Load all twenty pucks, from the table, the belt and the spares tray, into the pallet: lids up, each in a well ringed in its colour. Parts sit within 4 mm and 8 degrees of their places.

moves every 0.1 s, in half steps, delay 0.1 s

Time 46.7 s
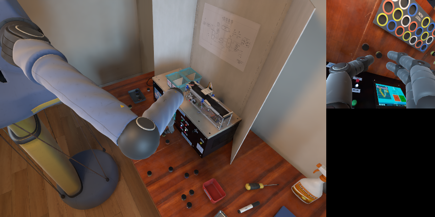C545 R500733439487597518418479553031t500472676i515526678m485526678e482603329

R493514523493486493500e526506537
R496512520495488493500e522504535
R496510518495488495500e522500535
R498508516493488493500e522500535
R500508516493488493500e522498535
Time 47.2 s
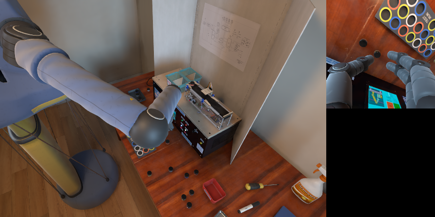C545 R499737444490599512411485544031t500472676i515526678m485526678e488604339

R500506514495490493500e518496531
R500504512495490495500e517496528
R499504510495490495500e515500528
R503502508495490493500e515496528
R503500508495492493500e513494524
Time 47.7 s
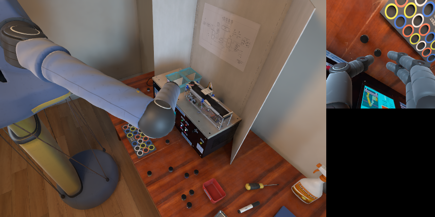C545 R500740448494600506407492535031t500472676i515526678m485526678e493603347

R503500508497492496500e511496522
R501500506497494496500e510496519
R503498504497494496500
R501498504496494498500
R499500504496494498500e508498515
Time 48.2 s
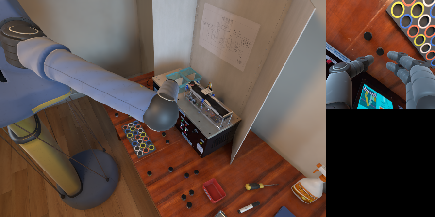C545 R502740449498600502404497529031t500472676i515526678m485526678e496601353

R499498504
R502496502498498498500
R500496500498498498500
hold
hold
